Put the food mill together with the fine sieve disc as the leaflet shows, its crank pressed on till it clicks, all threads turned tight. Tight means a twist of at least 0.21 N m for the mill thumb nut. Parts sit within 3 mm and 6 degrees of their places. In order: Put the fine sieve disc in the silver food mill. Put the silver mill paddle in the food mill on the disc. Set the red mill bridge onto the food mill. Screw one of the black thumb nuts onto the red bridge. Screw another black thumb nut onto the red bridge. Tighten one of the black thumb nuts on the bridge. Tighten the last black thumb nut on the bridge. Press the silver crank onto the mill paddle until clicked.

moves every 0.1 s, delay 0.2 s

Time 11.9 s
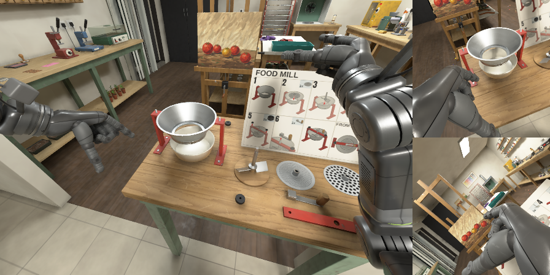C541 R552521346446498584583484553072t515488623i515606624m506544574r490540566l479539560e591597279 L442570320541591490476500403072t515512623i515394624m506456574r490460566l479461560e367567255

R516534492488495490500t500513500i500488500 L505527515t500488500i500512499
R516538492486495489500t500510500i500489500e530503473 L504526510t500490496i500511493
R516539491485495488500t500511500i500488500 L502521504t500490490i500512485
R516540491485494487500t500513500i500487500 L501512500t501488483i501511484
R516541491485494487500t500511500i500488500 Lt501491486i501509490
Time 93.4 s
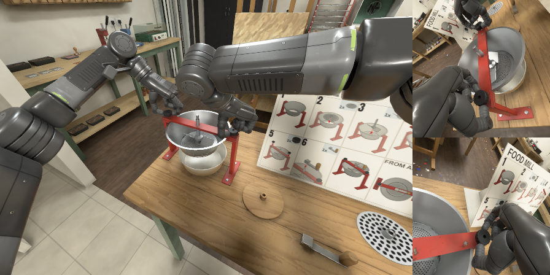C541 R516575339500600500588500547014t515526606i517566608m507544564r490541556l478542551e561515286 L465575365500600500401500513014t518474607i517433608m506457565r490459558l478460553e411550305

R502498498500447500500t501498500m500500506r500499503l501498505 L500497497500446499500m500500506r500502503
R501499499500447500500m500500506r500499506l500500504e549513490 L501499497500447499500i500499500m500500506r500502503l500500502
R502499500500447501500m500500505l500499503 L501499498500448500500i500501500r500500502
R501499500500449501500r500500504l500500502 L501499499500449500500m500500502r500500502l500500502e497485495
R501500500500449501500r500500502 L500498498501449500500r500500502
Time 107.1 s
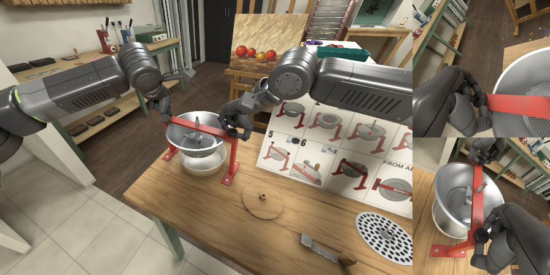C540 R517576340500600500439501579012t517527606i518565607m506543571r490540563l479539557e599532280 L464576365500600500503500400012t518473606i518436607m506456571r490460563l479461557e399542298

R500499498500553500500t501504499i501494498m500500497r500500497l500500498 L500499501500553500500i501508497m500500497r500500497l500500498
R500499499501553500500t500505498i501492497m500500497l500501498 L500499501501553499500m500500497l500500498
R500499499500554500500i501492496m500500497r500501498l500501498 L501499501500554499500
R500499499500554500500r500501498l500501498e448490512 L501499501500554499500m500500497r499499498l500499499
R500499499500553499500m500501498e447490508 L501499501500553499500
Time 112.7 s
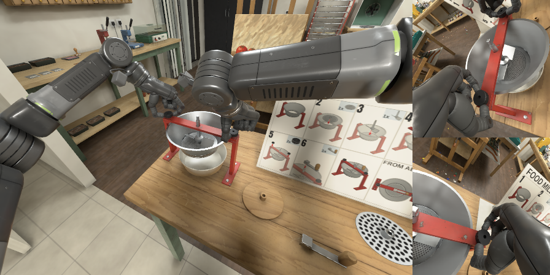C540 R517576339500600500566500575014t517526606i517566608m506544563r490543556l478542551e572514284 L465576366499600501402499478014t519473607i517433608m507455563r490458556l478458551e401551300

R501499499500447501500t500497500m500499507r500500505l500499503e543522491 L501497497500448499500t498502500m500501507l500501504
R501499500500449501500t501501500i500501500m500500506r500499503l501498506 L500499498500449500500i500499500m500500506l501502504
R500498500501450501500t501503500i500497500m500500505r500499506l501498506 L500499499500450500500t500496499i501504500m500500505r500500505l500501505
R500499500501451501500t501509500i500495500r500499505 L501498499501451500500t500495499i501509500
R501499500500454501500t501510500i501495500 L501499498500454500500i500505500e526486514
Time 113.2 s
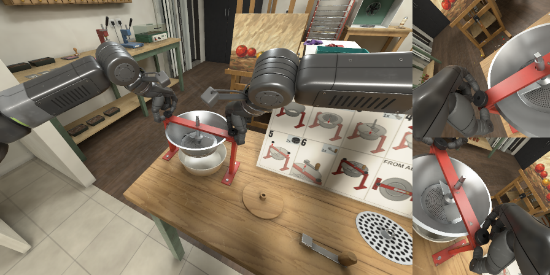C540 R517576339501600499471501596021t516521606i517571608m506543571r490541561l478540555e594522279 L464576365500600500468500405021t517478607i517428608m507457571r490460562l478460555e394544295

R501499500500465501500i501495500 L501498498500465500500t500497500i500505500
R500499500501479500500t499496500i500499500 L500498498500479500500t500499500i500503499
R499499499501495500500t499502497i501492496m500500499r500500499l500500499 L500499498500495500500t501491497i502510495m500500497r500500498l501500498
R499499498500509500500t501511494i503485492m500500497r500500497l501500497e499492498 L500499499499509500500t502484493i503516491r500500497
R501499497500526500500t501515493i503484491 L500499499499526500500t503482492i504517490m500500497l501499497
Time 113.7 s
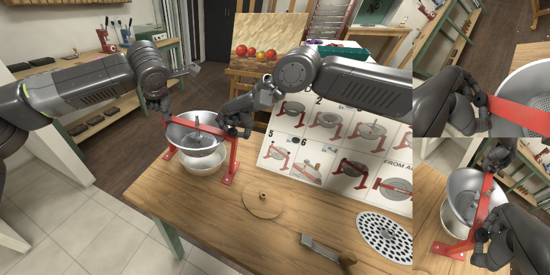C540 R516575340500600500418500557012t518528607i517567608m506543574r490540566l479539560e599536281 L464575364500600501533501406013t516474606i517435608m507457574r490460566l478461560e404539300

R501498497500539500500t502517493i503483491m500500497r500500497l501501497 L501498499500539500500t503484494i503515493m500500497r500500497
R500498497500547500500i503484492m500500497r500500497l501500497e484465495 L500498500501547500500t502489496i502511496m500500497r500500497l501500497
R499498497500549500500t504518492i503481491m500500497l500500498 L501498500500549500500t500492497i501509497m500500497l500500498
R499498497501551500500i504481491m500500497r500500497l500500498 L501499500500550500500m500500497r499500497l500500498
R499498498501552500500t505519491m500500497l500500498e460474507 L501499500500551500500i502510495m500500497l500500498
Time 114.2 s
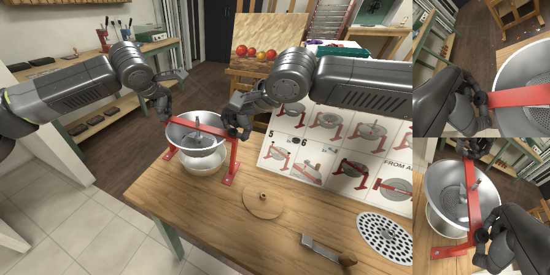C540 R517576340500600499445501584009t515529605i518563606m506543571r490540562l479540556e598526279 L464576364500600500495500400010t518472606i518437607m507457570r491460562l479460556e396543296

R498498498501553499500t506518491m500500497r500501497l500501498 L501499500500552500500t500490495i502513494m500500497r500499497l500499498
R498498499500553499500e448482510 L502499500500553500500t500488494i503515493m500500497l500499498
R498498499500555499500m500501497l500501498 L502499500501554500500t501485493i504517491m500499498r500499498l500499498
R498498500501553499500t506519490r499501498 L502499499501553499500t501483491i504518489r499499499e534501522
R498498501501549499500t505515493i503486493m500500499r499501499 L502499498500549500500t501486494i499515492r500499499
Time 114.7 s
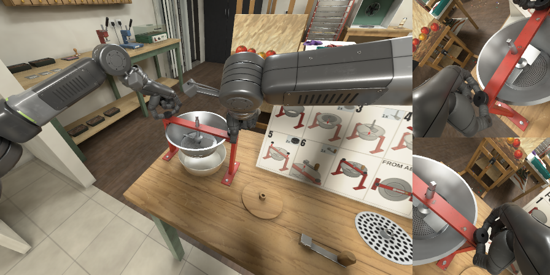C540 R517576339499600499539501592008t514530606i518562607m506543565r491541558l479540553e578514282 L464576365499600499414499449010t518472607i518436608m507457565r490459558l479459552e397550298

R498498501501538499500t502505498i501495498m500499501r500500501l500500501 L501499497500538500500t503496499i495506498r500500501
R499499502500524499500t500499500i500499500m500499502 L501499499500523500500t502501500i499500500m500501501l500500501
R500499502500507499500i500500499 L500499499500506501500t500502500i500499500
R500499501500493500500t501498499i500500499e503497498 L500499499501492501500t499503500i500499499
R501499501500477500500t502497500i500501499 L499499499501476501500t499503500i500498500
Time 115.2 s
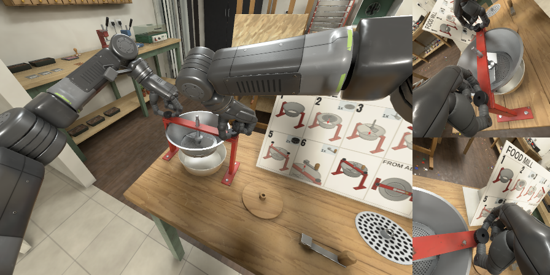C540 R517576339500600500590500544010t513529607i518564608m506543564r490541558l478541552e560514286 L465576365501600500402501518011t518471607i519435609m507456564r490459557l478459551e412550307

R501499501500464500500t502494500i499505499m500500501r500500501l500499501 L499499499500464500500t499506499i500494499m500500501r500501501l500501501
R501498500500455500500t503493501i499506500m500500505r500498503l501499504e540498491 L498499499500455500500t499504499i499494499m500500505r500500502e463499479
R502498499501451501500t503495500m500500506r500498503l500499503 L499499498500450500500i499495499m500500506r500500502l501502503
R502498499501449501500t502499500m500501506r500498503e549508489 L500498497501448500500i499499500m500500506r500499504l501501505
R502499499500449501500t501502499m500501504r500500502l500500502 L502498497500449499500i499501500m500500505r500500504
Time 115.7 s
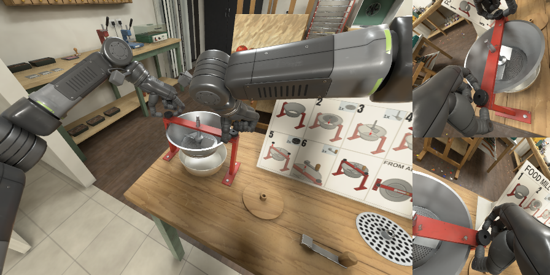C540 R517576339500600499563500577019t514522607i517570607m506543567r491540559l478540554e570513283 L465576365500600500403500475020t517478606i518429608m507457566r490459559l478460553e401551300

R501499500500448500500r500500502 L501498498500449499500r500500503l500500503
R501500501500449500500r500500502e538525494 L500499499500449499500r500500502l500500502
R501499501500452501500m500500501l500500502 L500499499500451500500r500500502
R501498500500458501500t500502500i500497500r499501503l500500502 L501498498500457500500t500498500i500503500m500499501r500501502e515485508
R501499499501468501500t501507500i501492500 L501498498500468500500t501492500i501508500
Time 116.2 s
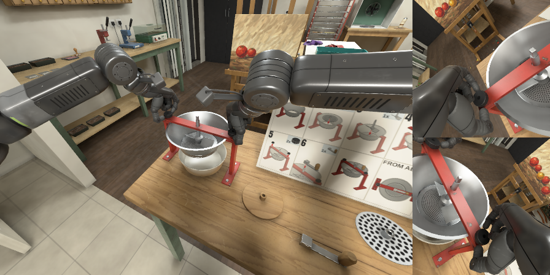C540 R517576340501600499478501598021t516522606i517572608m506544573r491539563l478540557e593521279 L464576365500600500459500409021t516478606i517428607m507457573r490459564l478461558e394545295

R501500499501480500500i501496500 L500498499500479500500t501492501i501504500
R500499499500491500500t501505499i501496498m500500499r500501499l501500500 L500498499500490500500t501495499i501504498m500500499r500500499
Rt501510496i502490495m500500497r500500497l501500498 Lt501490496i502509495m500500497r500500497l501499498
R500499499500505500500t502517492i503483491 L500499499500505500500t502482491i503516491
R500499499500512500500t502518492m500500497r500500497l501500497e496489498 L501499500500512500500m500500497r500500497l501500497
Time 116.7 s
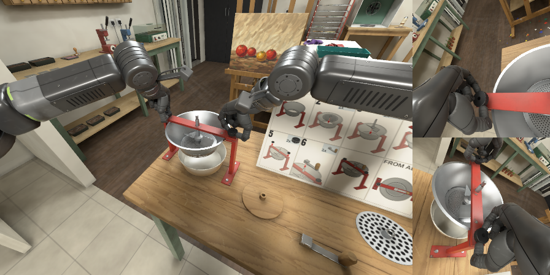C540 R517575340500600500436500577013t517528606i518567607m506544574r490540566l478540559e599530279 L464575364500600500508500400013t517473607i518434607m507456574r490460565l478461559e399540297

R500499498500524500500t502519491i503483491m500500497r500500497 L501498500500525500500t503480491i503517492m500500497r500500497l500500498
R500498498500536500500t502517492i503485493m500500497l501500498 L502498500500537500500m500500497l500500498
R500498499500545500500t502519491i503483492m500500497r500500497l500500498e473472502 L502498501500546500500m500500497r500500497l500500498
R500499499500550499500m500500497l500500498 L503499500500550500500i502518491m500500497l500499498
R500499499500552499500t503519491m500500497r500501497l500500498 L503499500500552500500m500500497r500499497l500499498
